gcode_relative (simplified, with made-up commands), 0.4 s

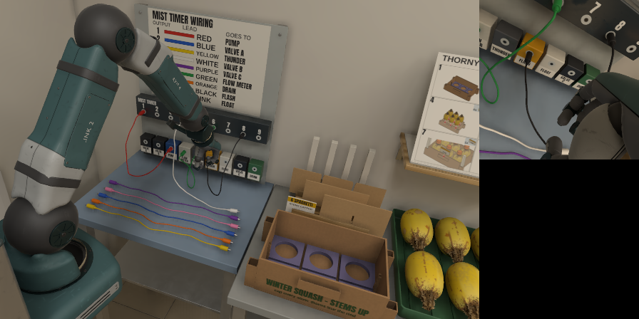R 589 21 164, -12 11 -99, 98 -15 -13, 9, tips 18 30 106, 18 64 108, 6 44 74. Camera -190 -500 779, 76 39 -52, 50 -86 9

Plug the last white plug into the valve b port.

G91 G1 X-6.6 Y-33.5 Z-25.8 A-9.7 B-1.6 C12.7 S8.4
